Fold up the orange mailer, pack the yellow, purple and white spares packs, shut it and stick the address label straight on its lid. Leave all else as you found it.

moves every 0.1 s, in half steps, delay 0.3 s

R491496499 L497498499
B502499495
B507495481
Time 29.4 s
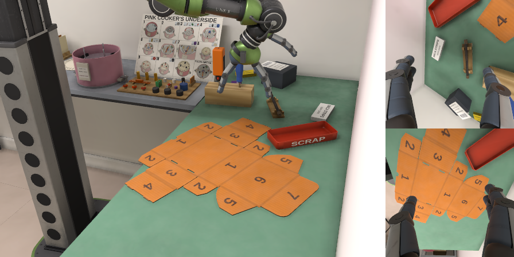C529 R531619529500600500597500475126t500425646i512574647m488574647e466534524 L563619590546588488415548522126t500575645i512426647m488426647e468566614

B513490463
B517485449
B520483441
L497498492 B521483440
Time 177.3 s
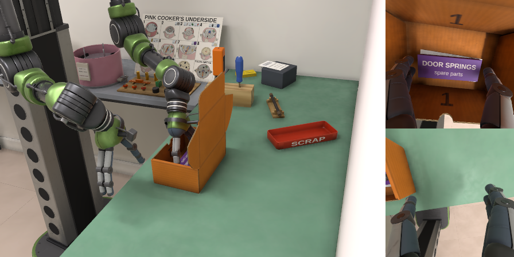C529 R447642458518598491455500411126t500424646i512574647m488574647e372590513 L486662506519598492462500407126t500576645i512425646m488425646e434588597

L507378531501498497500
L528392573504496494500
L551414607505494490500
L566430625506492487500
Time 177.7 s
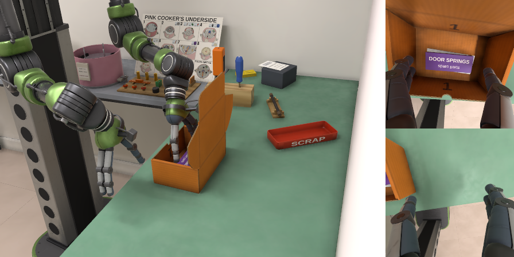C529 R447642458518598491455500411126t500424646i512574647m488574647e372590513 L485647507520598492462500407126t500576645i512425646m488425646e432589600

L574434628508492487500
L579436629510492486500
L579438629510494486500
L580442628512494485500
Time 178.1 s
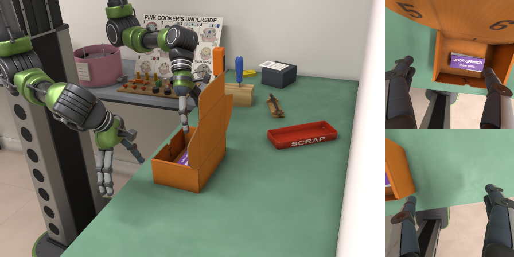C529 R447642458518598491455500411126t500424646i512574647m488574647e372590513 L495633526526596496466505406126t500576645i512425646m488425646e429590608

L581444630514492486500
L581446630517488489500
L582452632518484491500
L582458634519478493500
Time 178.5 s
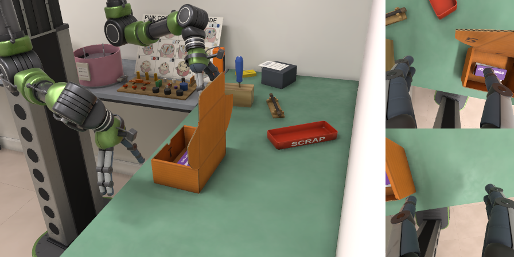C529 R447642458518598491455500411126t500424646i512574647m488574647e372590513 L509623547534594502470513405126t500576645i512425646m488425646e428590611

L581464637518468496500
L580470639518460498500
L577474642516450498500
L573480644515444499500
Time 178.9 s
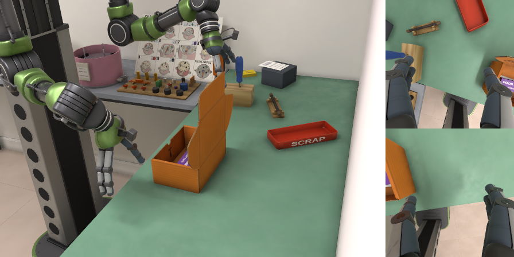C529 R447642458518598491455500411126t500424646i512574647m488574647e372590513 L523616570536592515482523404126t500576645i512425646m488425646e432590611

L570484647510436498500
L564488649509432497500
L558490654507428495500
L552492656505426492500
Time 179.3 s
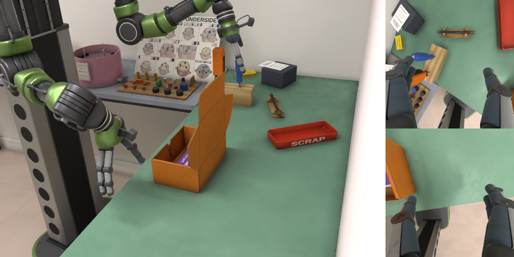C529 R447642458518598491455500411126t500424646i512574647m488574647e372590513 L534612591530590531507530405126t500576645i512425646m488425646e438589611

L546498658503424490500
L541502660502424489500
L536508659500424487500
L531514661499424485500
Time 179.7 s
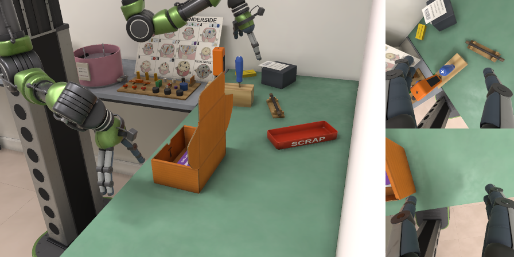C529 R447642458518598491455500411126t500424646i512574647m488574647e372590513 L544611617517589543546532417126t500576645i512425646m488425646e446588613

L524522661498426484500
L518530662500426481500
L513542659497430480500
L507554655496432478500
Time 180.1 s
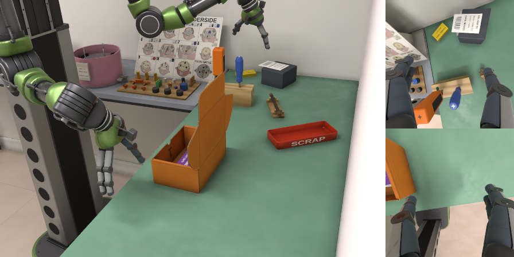C529 R447642458518598491455500411126t500424646i512574647m488574647e372590513 L550613647500588547582526449126t500576645i512425646m488425646e454585620

L502572646494436477500
L496590635493440475500
L492608613489446476500
L487626588487454477500
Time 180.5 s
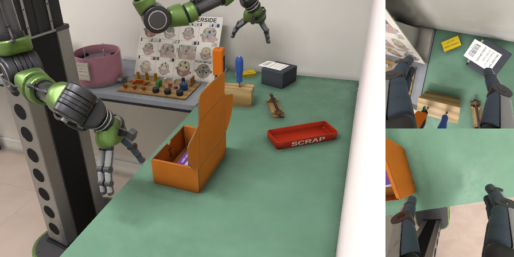C529 R447642458518598491455500411126t500424646i512574647m488574647e372590513 L552621673492590543598515486126t500576645i512425646m488425646e458583627

L487626558487466481500
L487610530491478486500
L490578512493488492500
L492542503
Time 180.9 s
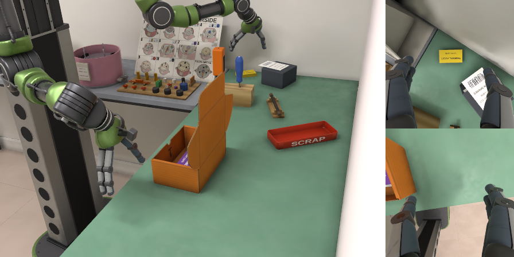C529 R447642458518598490455500411126t500424646i512574647m488574647e372590513 L551641689492594534599503514126t500576645i512425646m488425646e459581633

L496516501499498496500
hold
L497500499
hold
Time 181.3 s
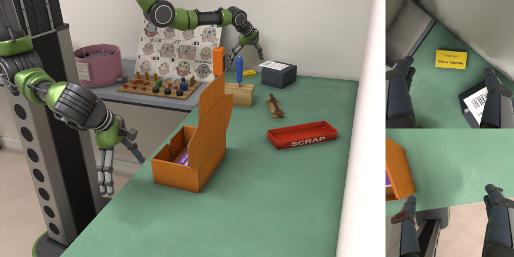C529 R447642458518598490455500411126t500424646i512574647m488574647e372590513 L550651691494595531598500519126t500576645i512425646m488425646e460581634

hold
hold
hold
L497496497
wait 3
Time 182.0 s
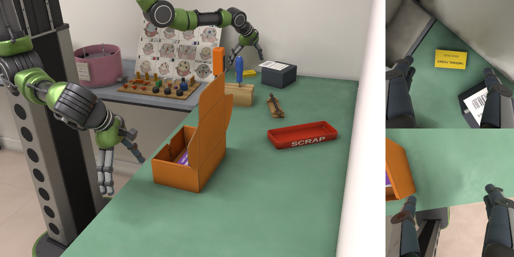C529 R447642458518598490455500411126t500424646i512574647m488574647e372590513 L550651691494595531598500519126t500576645i512425646m488425646e459581634

L499522509t500494501i500506501m500506501
L499544520t500488501i500511501m500510501
L499562522500502500500t500495502i500504502m500504502
L500566517t500499500i500502500m500502500
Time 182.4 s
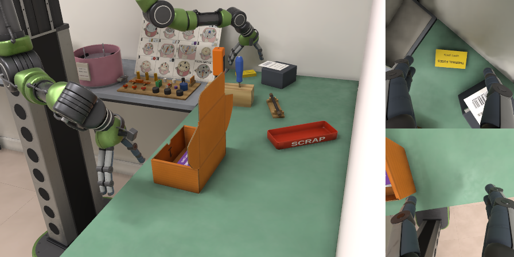C529 R447642458518598490455500411126t500424646i512574647m488574647e372590513 L550651690494595531598500519126t500575645i512425646m488426646e459581634

L497564510t500497499i500504499m500503499
L497556503500500500500t500498499i500503499m500503499
L496536501t500497499i500504499m500503499
Lt500499500i500501500m500501500
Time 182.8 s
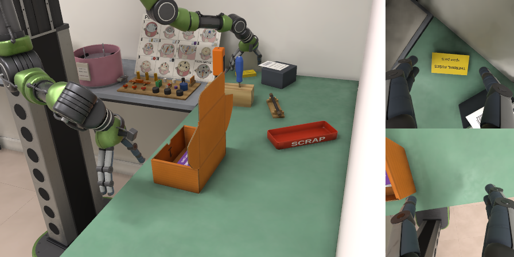C529 R447642458518598490455500411126t500424646i512574647m488574647e372590513 L551662694494595531598500518118t500568646i512433647m488433647e465577637

Lt500494501i500505501m500505501
Lt500498500i500502500m500502500
Lt500495501i500504501m500504501
L497498499t500501500i500499500m500501500
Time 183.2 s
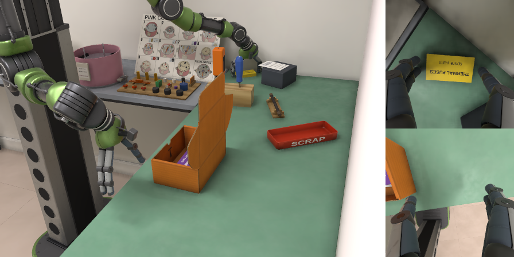C529 R447642458518598490455500411126t500424646i512574647m488574647e372590513 L550668694494595531598500518110t500564646i512437647m488436647e467575639

Lt500494500i500507500m500508500
Lt500491499i500510499m500511500
Lt500490499i500510499m500512500
Lt500490499i500510500m500512500
Lt500499500i500501500m500501500
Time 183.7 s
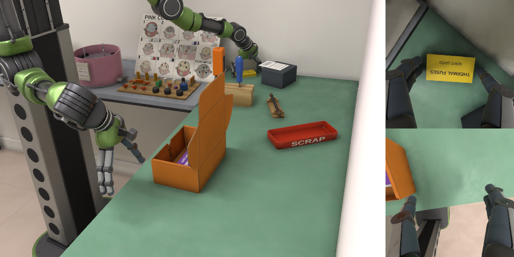C529 R447642458518598490455500411126t500424646i512574647m488574647e372590513 L550668694494595531598500518099t500558646i512443647m488441647e467575639

Lt500497501i500505501m500501501
Lt500493501i500507501m500503501
Lm500504501
Lt500491500i500509500m500507500
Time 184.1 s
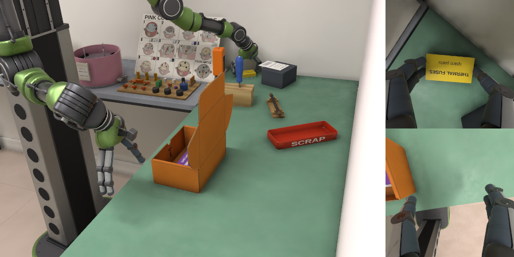C529 R447642458518598490455500411126t500424646i512574647m488574647e372590513 L550668694494595530598500518087t500552646i512449647m488448647e467575639

hold
Li500510500
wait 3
L498488501
L500468500
L497444497
L493424492501500502500
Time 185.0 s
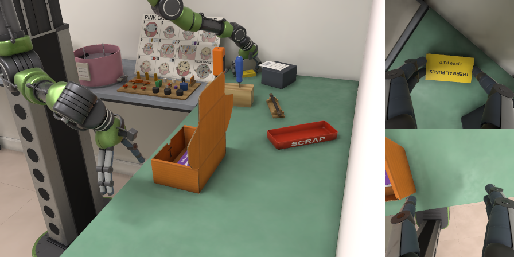C529 R447642458518598490455500411126t500424646i512574647m488574647e372590513 L550668694494595530598501518085t500551646i512449647m488449647e467575639

L487404477501502504500
L479382461503504509500
L474368439505510513500
L475360424505516515500
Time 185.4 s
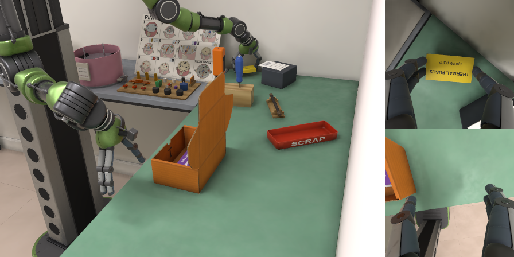C529 R447642458518598490455500411126t500424646i512574647m488574647e372590513 L550659693494595531598501518085t500551646i512449647m488449647e461579635

L476364411506524517500
L478370399506530517500
L478380387505538515500
L481390377503546514500
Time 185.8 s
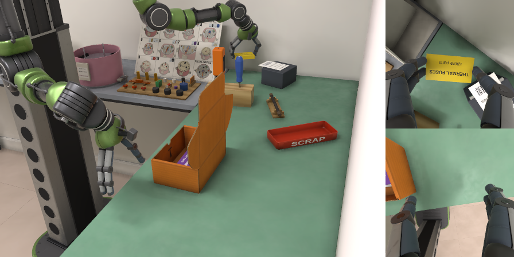C529 R447642458518598490455500411126t500424646i512574647m488574647e372590513 L546637683490593534599507512085t500551646i512449647m488449647e454584629

L480404367503552514500
L481416358501558515500
L477432349501564515500
L476444345501568515500
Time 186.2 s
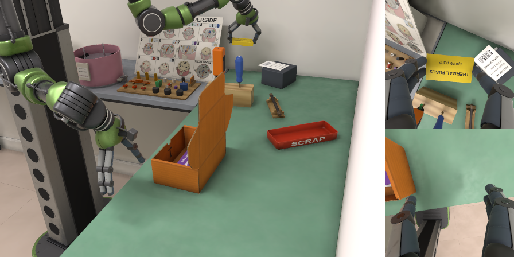C529 R447642458518598490455500411126t500424646i512574647m488574647e372590513 L543617664490591539598515490085t500551646i512449647m488449647e450586623

L471458343500572513500
L466470340498572513500
L461482340498574513500
L457492339498574511500
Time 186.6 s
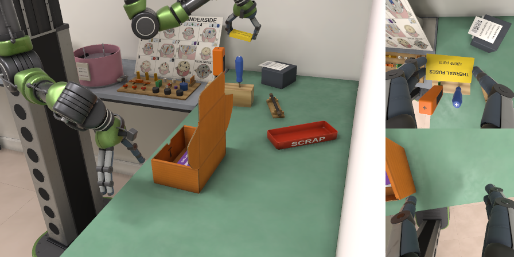C529 R447642458518598490455500411126t500424646i512574647m488574647e372590513 L540606639499590543587523455085t500551646i512449647m488449647e446587617

L453500340497574510500
L447510343497572510500
L442518346495568510500
L437526348495566508500
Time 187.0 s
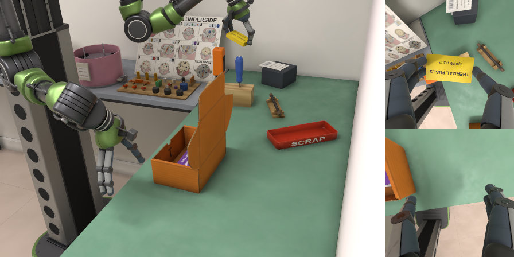C529 R447642458518598490455500411126t500424646i512574647m488574647e372590513 L534603613511591541559528424085t500551646i512449647m488449647e441589613

L432534352494564506500
L429540356494560506500
L426548359491556505500
L424552361491550505500
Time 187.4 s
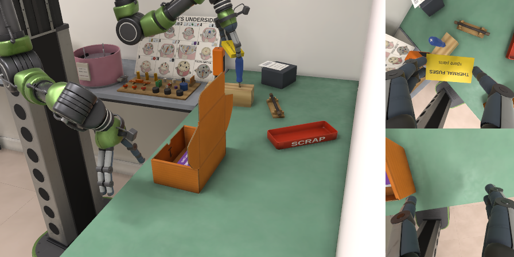C529 R447642458518598490455500411126t500424646i512574647m488574647e372590513 L524606587521592533523528407085t500551646i512449647m488449647e435590610

L423558364489546504500
L424562366488540502500
L425566368486536503500
L426570367484530502500
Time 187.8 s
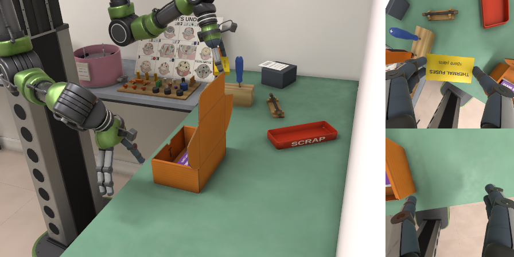C529 R447642458518598491455500411126t500424646i512574647m488574647e372590513 L512614563527594522492525404085t500551646i512449647m488449647e430590610

L428570366481526500500
L432570365478522499500
L434568364477516500500
L437566366477512502500
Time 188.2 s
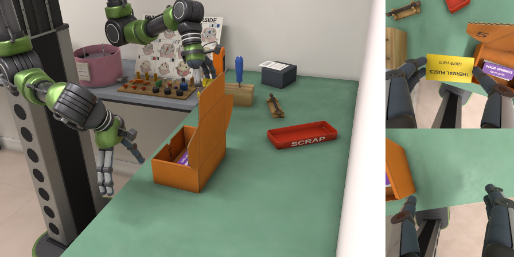C529 R447642458518598491455500411126t500424646i512574647m488574647e372590513 L500624541530595510473519406085t500551646i512449647m488449647e428590609

L443560378478508504500
L454550402482506502500
L467536433486504503500
L481520464
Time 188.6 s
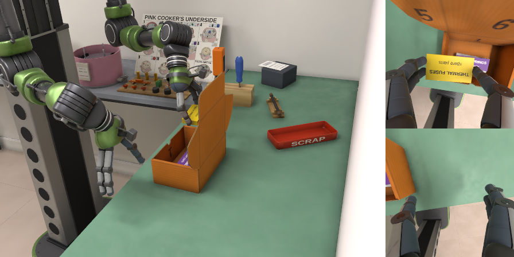C529 R447642458518598491455500411126t500424646i512574647m488574647e372590513 L489636518530595496464508407085t500551646i512449647m488449647e429590605

hold
L497502497
L498500501498500501500
hold
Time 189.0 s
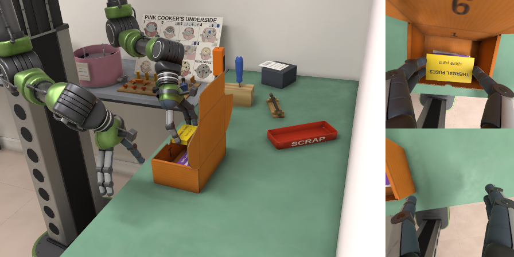C529 R447642458518598491455500411126t500424646i512574647m488574647e372590513 L484641507529595489462501408085t500551646i512449647m488449647e429589603

L501502502
L504524501
L508548499
L510570498
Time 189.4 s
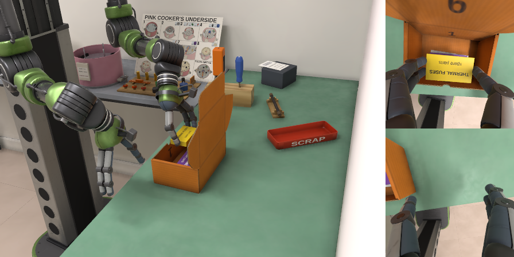C529 R447642458518598491455500411126t500424646i512574647m488574647e372590513 L484642506528595488462500408085t500551646i512449647m488449647e429589603

L508580499497498499500
L504572501
L501554502
L499530503
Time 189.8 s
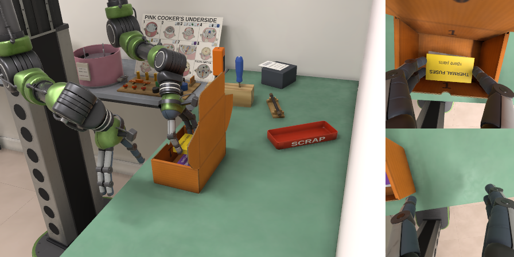C529 R447642458518598491455500411126t500424646i512574647m488574647e372590513 L485652506528595488462500408085t500551646i512449647m488449647e430589601

L499514503
hold
hold
hold
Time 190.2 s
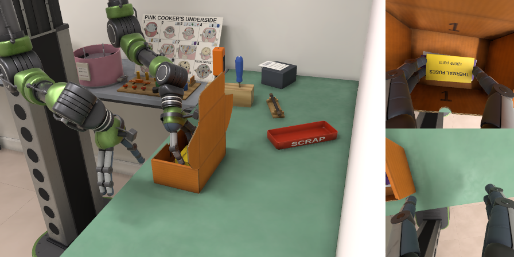C529 R447642458518598491455500411126t500424646i512574647m488574647e372590513 L486659506529595488462499407085t500551646i512449647m488449647e431589601

hold
hold
L499500503
L499500504
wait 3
R512494487499500504500 L499500503500500500500t500493500i500507500m500504500
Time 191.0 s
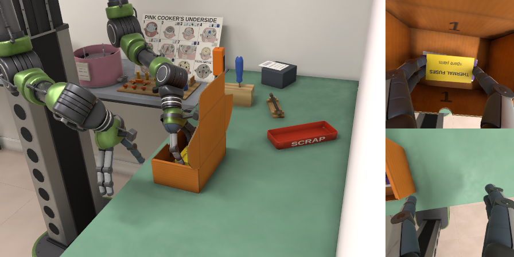C529 R447642458518598491455500411126t500424646i512574647m488574647e372590513 L486659506529595488463499407085t500551646i512449647m488449646e431589601

R530488470498500507500 Lt500498500i500502500m500501500
R556480444498500513500 Lt500501500i500499500m500499500
R577476425497502516500 L500496500t500502500i500498500m500498500
R597474416498502518500 L498470501t500503500i500497500m500496500
R611476418498502518500 L494438506501504502500t500504500i500496500m500495500
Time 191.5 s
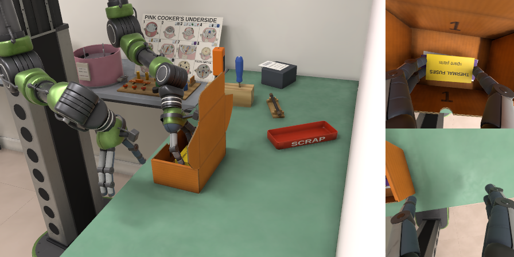C529 R450641455516598490455498411126t500424646i512574647m488574647e377589507 L486659506529595488462500407086t500552645i512449647m488449646e431589601

R620480427498500511500 L483408530508518505500t500511500i500488500m500489500
R624482442498500507500 L475398554514536510500t500518500i500481500m500482500
R610486480500502506500 L470434564520546514500t500517500i500487501m500488501
R588488515503506508500 L472480559518548515500i500491500m500490500
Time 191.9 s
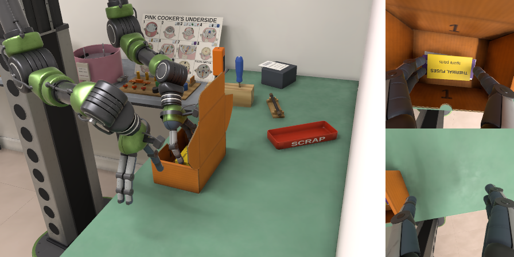C529 R466638440505599489455493411126t500424646i512574647m488574647e396580490 L485653506528595488461500408094t500556646i512445647m488444646e430589603

R557494545504508511500 L483508540513536512500m500496500
R530496555504508511500
R511498543503506508500
R503496525
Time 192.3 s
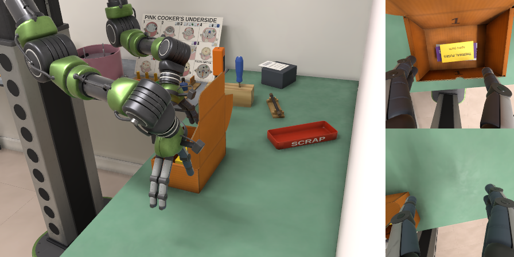C529 R484636437500600490454492412126t500424646i512574647m488574647e411570483 L481644516519598492440505420126t500575646i512427647m488427647e430590605

hold
hold
hold
hold
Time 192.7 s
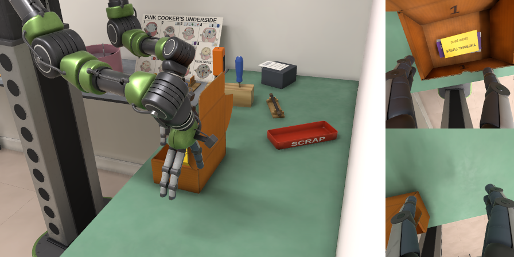C529 R487636443496600492451491413126t500424646i512574647m488574647e412570485 L480645517516598492435505424126t500575646i512426647m488426647e430590604

hold
R499498503
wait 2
L496512501502500499500
R495498504 L494526502504500499500
R479498512 L494534502
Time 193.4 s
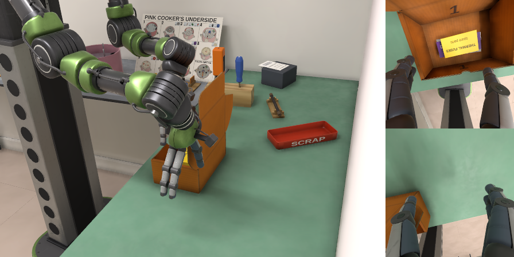C529 R487636443496600492451491413126t500424646i512574647m488574647e412570485 L480645517516598492435505424126t500575646i512426647m488426647e430590604

R461498521501500497500 L497532503
R443500531500500494500 L498526505
R437500538497500491500
R440502545493500486500 Lt500498501
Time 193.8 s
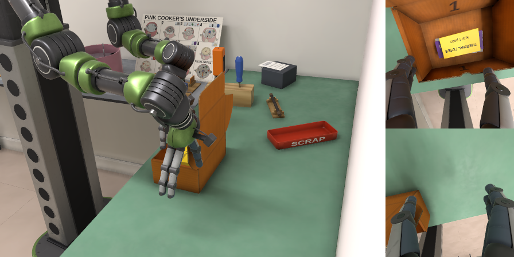C529 R484636445496600492451491413126t500424646i512574647m488574647e409573487 L480648517516598493435505424126t500576645i512426647m488426647e430589604

R449502554491500482500 Lt500497501
R462502565491498480500t500500499
R475502573493500479500 Lt500496502m500502501
R487502577493506479500t500498498
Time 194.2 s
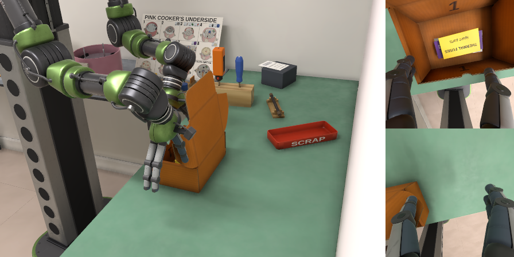C529 R474636452504599489450492414126t500426646i512574647m488574647e396582496 L480649517515598491435503424126t500577645i512426647m488425646e430589604

R496504578494514477500t500496498 Lt500496502
R506506576497524475500t500495498 Lt500495502m500503501
R516510573499532473500t500495498
R530512566502536470500
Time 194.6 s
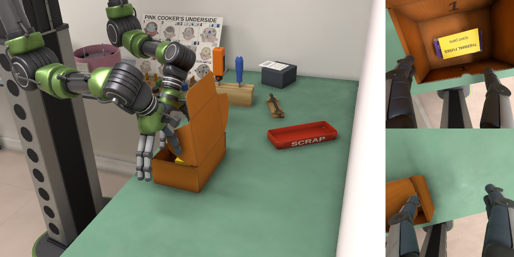C529 R472636464515597483446494416126t500428646i512574647m488574647e383588508 L480649517515598491435503424126t500577645i512426647m488425646e431589604

R542514557502536470500t500495498 Lt500495502
R552510539502528476500 L496520506m500504502
R554506521502520482500 Lt500494502
R541504507
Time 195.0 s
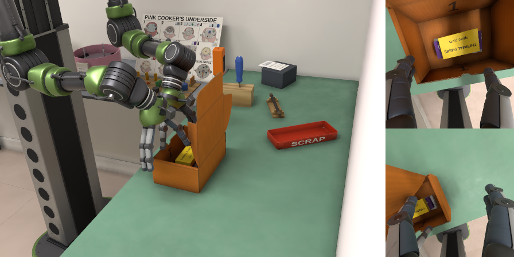C529 R476638475527594479430504428126t500425645i512574647m488574647e374590516 L480649517515598491435503424126t500577645i512426647m488425646e431589604

Lm500505502
R507500502t500498500 Lt500497501i500501500
Rt500499500 Lt500492503i500505501m500507502
R500498500 Lt500489504i500507502m500509503
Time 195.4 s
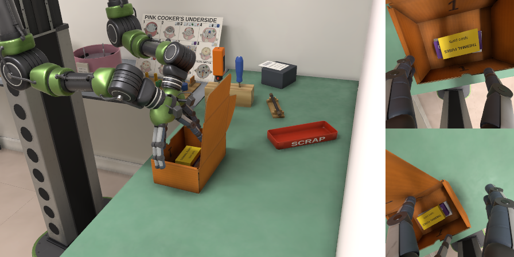C529 R483639478532592477425510435126t500423644i512574647m488574647e375590516 L480649517515598491435503424126t500576644i512426647m488424646e431589604

Rt500501501 Lt500492503i500503501m500507502
Rt500501501 Lt500493503i500499500m500505502
Rt500502501 Lt500495503m500503502
Li500497499m500503501
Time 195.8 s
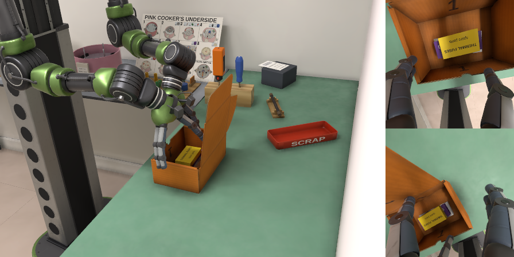C529 R484639478532592477425510435126t500422645i512574647m488574647e375590516 L480649517515598491435503424126t500576644i512432648m488426646e431589604

Rt500503501 Lt500496502m500503501
Rt500503500 Lt500492503i500501500m500506502
Li500502501
Rt500503500 Lt500490504i500503501m500507503
Lt500488505i500505502m500509504
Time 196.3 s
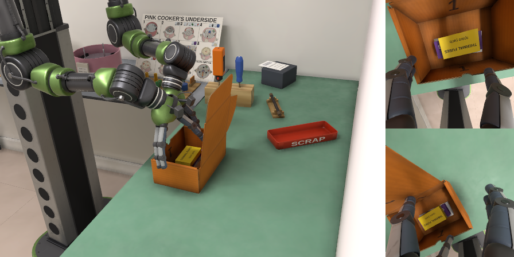C529 R484639478532592477425510434126t500424645i512574647m488574647e375590516 L480649517515598491435503424126t500577645i512429648m488425646e431589604

Rt500503501 Lt500486505i500506502m500511504
R497498497 Li500504501m500510504
R476498494499498503500t500502502 Lt500490504i500499500m500507503
R454494485499490509500 L498518507t500492503i500496499m500506502
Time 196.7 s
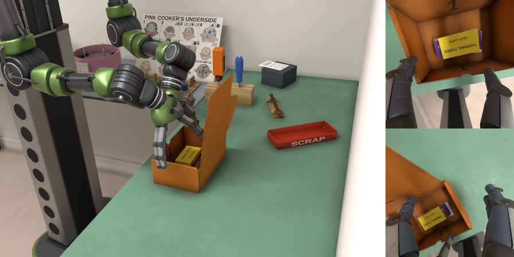C529 R484639478532592477425510434126t500425644i512574647m488574647e375590516 L480649517515598491435503424126t500576645i512433649m488426647e431589604

R435488455499468526500 L498498507t500494502i500495498m500505501
R428482424499448543500 L500476513508498497500t500495502i500496498m500504501
R427486409502446548500 L517462541508490499500
R429496426508454546500 L537458574509480501500t500502499i500495498m500497499
